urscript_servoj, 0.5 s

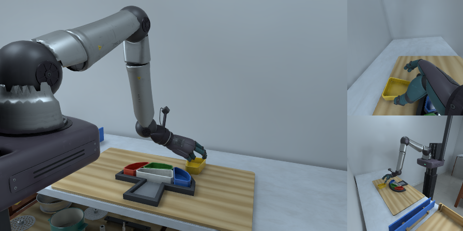R joints 2 70 2 95 57 -49 40, 636 -128 98, 70 -5 -71, -2 -100 5, 87, tips 15 -4 124, 24 98 126, 6 98 126, -10 40 66, -22 39 60. Torso joints 855. Base. Camera -260 -448 501, 88 40 -25, 42 -91 3
servoj([0.0380, 1.2270, 0.0302, 1.6494, 1.0024, -0.8630, 0.7008])
rq_move(25)
set_thumb([0.015, -0.004, 0.124])
set_index([0.024, 0.098, 0.126])
set_middle([0.006, 0.098, 0.126])
set_ring([-0.010, 0.040, 0.066])
set_little([-0.022, 0.039, 0.060])
set_torso([0.855])
set_base([0.000, 0.000, 0.0000])

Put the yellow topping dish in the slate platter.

servoj([0.0312, 1.2522, 0.0343, 1.6204, 1.0413, -0.8774, 0.6964])
set_ring([-0.010, 0.040, 0.065])
set_little([-0.021, 0.039, 0.060])
